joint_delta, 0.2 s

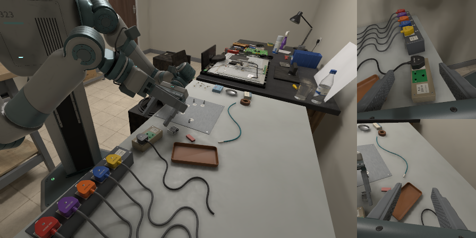R joints 55 -11 -45 93 -129 80 -16, 576 312 268, 15 78 -60, 99 -9 13, 66. L joints -17 35 30 126 -85 86 -53, 404 325 101, 37 -77 -53, -90 -43 0, 98. Torso joints 719. Camera 963 67 526, -69 46 -57, 51 85 6

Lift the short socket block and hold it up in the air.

R494500496507496497508497 L500497492501497500493500
